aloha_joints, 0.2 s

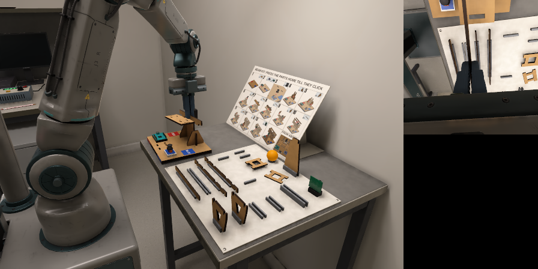R joints 9 17 47 111 -20 63 -42, 430 197 1059, 0 -12 -99, 100 0 0, 3. Torso joints 528. Base. Camera 123 -554 1370, 38 82 -43, 90 -43 -1
[0.150, 0.299, 0.823, 1.933, -0.353, 1.107, -0.735, 0.03, 0.528, 0.000, 0.000, 0.000]

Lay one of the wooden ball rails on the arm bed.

[-0.036, 0.436, 0.790, 1.794, -0.446, 1.182, -0.564, 0.00, 0.528, 0.000, 0.000, 0.000]
